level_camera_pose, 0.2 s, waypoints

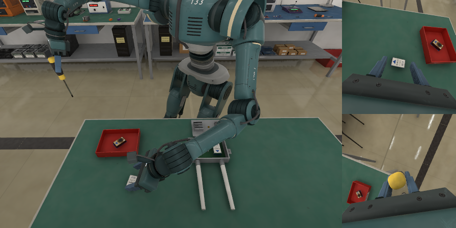R -483 345 659, -30 93 -19, -56 -1 83, 33. L -128 525 263, -66 73 14, 20 -1 98, 63. Base. Camera 591, -1 69 73, 100 1 0
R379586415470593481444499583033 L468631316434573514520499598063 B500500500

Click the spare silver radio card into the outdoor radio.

R379586415470593481444499583000 L468632316434574514520499598063
